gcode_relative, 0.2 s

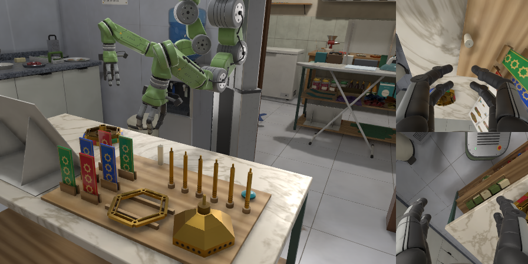R 451 -284 1001, 0 0 -100, 0 100 0, 126, tips 18 -74 147, 18 74 147, -18 74 147, -18 -74 147. L 437 332 959, 17 -18 -97, 72 69 0, 34, tips 18 25 146, 18 -25 147, -18 -25 147, -18 24 146. Base. Camera 716 1288 1315, -41 -84 -35, -90 43 3

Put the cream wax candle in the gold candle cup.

T1 G91 G1 X0.0 Y0.3 Z0.1
T2 G91 G1 X-10.9 Y22.5 Z-6.0 A-0.4 B-0.6 C-5.5 S34.5
